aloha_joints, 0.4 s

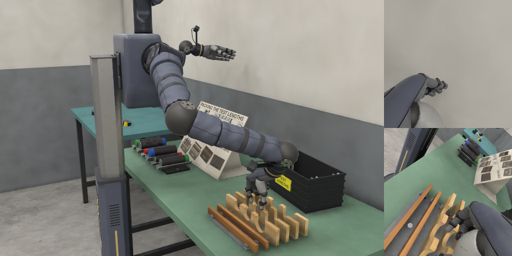R joints -25 66 9 82 105 -85 -117, 284 -502 97, 0 0 -100, -14 99 0, 22, tips 15 21 124, 15 72 125, 6 44 74, -10 40 66, -21 39 60. L joints 20 35 13 132 38 -71 92, 548 285 510, 67 -70 -24, -72 -69 -1, 96, tips 15 12 123, 21 -106 124, 4 -106 125, -13 -107 122, -28 -104 102. Torso joints 878. Base. Camera -262 -1458 637, 32 91 -26, 94 -33 -1
[0.353, 0.609, 0.224, 2.302, 0.669, -1.245, 1.603, 1.00, 0.015, 0.012, 0.123, 0.021, -0.106, 0.124, 0.004, -0.106, 0.125, -0.013, -0.107, 0.122, -0.028, -0.104, 0.102, -0.439, 1.160, 0.155, 1.438, 1.832, -1.490, -2.045, 0.23, 0.015, 0.021, 0.124, 0.015, 0.072, 0.125, 0.006, 0.044, 0.074, -0.010, 0.040, 0.066, -0.021, 0.039, 0.060, 0.878, 0.000, 0.000, 0.000]

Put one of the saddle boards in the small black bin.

[0.352, 0.609, 0.224, 2.302, 0.669, -1.245, 1.603, 1.00, 0.015, 0.012, 0.123, 0.021, -0.106, 0.124, 0.004, -0.106, 0.125, -0.013, -0.107, 0.122, -0.028, -0.104, 0.102, -0.341, 1.101, 0.045, 1.349, 1.771, -1.472, -2.101, 0.22, 0.015, 0.021, 0.124, 0.015, 0.072, 0.125, 0.006, 0.043, 0.075, -0.010, 0.040, 0.066, -0.021, 0.039, 0.060, 0.878, 0.000, 0.000, 0.000]
